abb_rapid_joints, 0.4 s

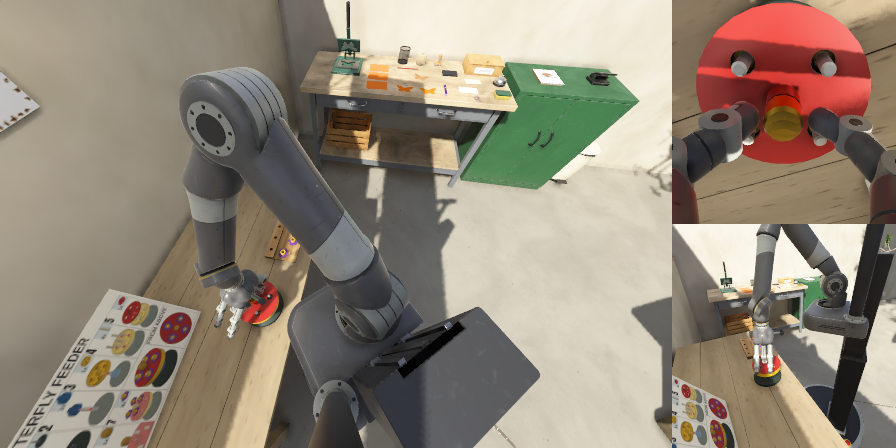R joints -16 35 31 134 -58 26 -31, 323 263 142, 0 0 -100, -43 90 0, 36, tips 0 -31 176, 30 125 157, 0 29 178, -30 124 157. Torso joints 868. Base. Camera -1 121 943, 46 -28 -85, -52 -85 0
MoveAbsJ [-15.9,34.8,31.3,134.4,-57.5,26.1,-30.8], vmax, fine, tool0;
g_MoveTo 35.9;
Set_thumb [0.0,-30.7,175.8];
Set_index [30.3,124.6,157.0];
Set_middle [0.0,28.5,178.1];
Set_ring [-30.3,124.4,157.2];
Set_torso [868.3];
Set_base [0.0,0.0,0.0];

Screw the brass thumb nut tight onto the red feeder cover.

MoveAbsJ [-8.5,38.0,39.4,134.3,-67.5,31.0,-74.6], vmax, fine, tool0;
g_MoveTo 26.8;
Set_thumb [0.0,-25.7,175.8];
Set_index [30.3,124.5,157.1];
Set_middle [0.0,23.5,178.1];
Set_ring [-30.3,123.8,157.4];
Set_base [0.2,0.0,0.0];
